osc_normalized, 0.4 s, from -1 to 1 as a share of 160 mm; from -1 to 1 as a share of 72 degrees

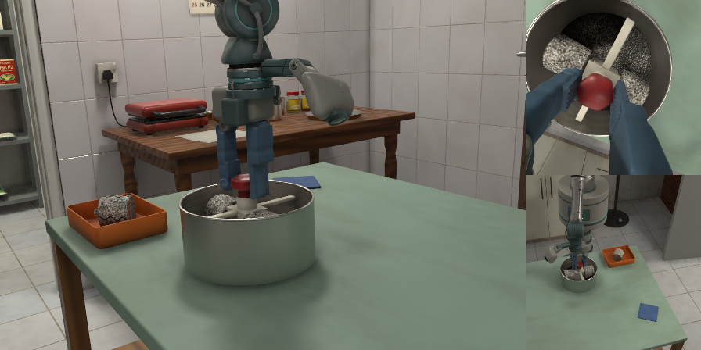R 677 82 893, 1 -1 -100, 63 -78 1, 42. Camera 577 -661 1101, 14 96 -24, 99 -16 -5

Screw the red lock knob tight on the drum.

[-0.002, -0.001, 0.002, -0.003, 0.002, -0.002, -0.28]
